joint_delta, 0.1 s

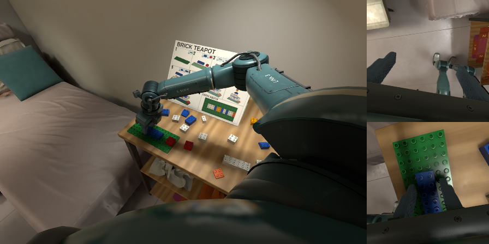R joints 77 44 -99 88 -107 58 30, 541 -221 37, 24 9 -97, 34 -94 0, 43. L joints 119 64 -107 96 103 -98 31, 453 363 297, 0 0 -100, 0 -100 0, 110. Torso joints 397. Base. Head -39 46. Camera 92 -51 546, 54 -44 -72, -63 -78 0

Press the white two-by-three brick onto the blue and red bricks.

R517554504550520522459500 L500500500501500500501500 E501500
